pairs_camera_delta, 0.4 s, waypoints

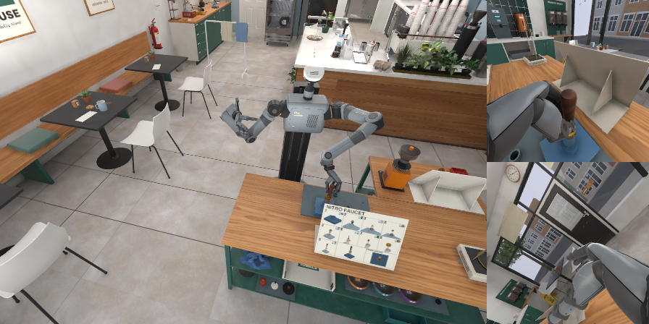R 45 -223 1452, 86 34 -39, -51 64 -58, 96, tips 17 -13 122, 29 106 123, 6 107 125, -18 107 121. L 537 186 1508, -33 93 18, -83 -37 42, 12, tips 17 -32 122, 25 -60 124, 6 -60 124, -14 -43 57. Base. Camera 1315, 0 -75 -67

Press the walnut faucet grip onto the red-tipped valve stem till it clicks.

R: position x=+0 y=-1 z=+0 | L: position x=+0 y=+1 z=+0 rotation rx=-0.1 ry=+0.0 rz=+0.1 grip=-12 thumb thumb_x=+2 thumb_y=-17 thumb_z=-6 index index_x=-1 index_y=+8 index_z=-3 middle middle_x=+0 middle_y=+8 middle_z=-4 ring ring_x=+0 ring_y=+0 ring_z=+0
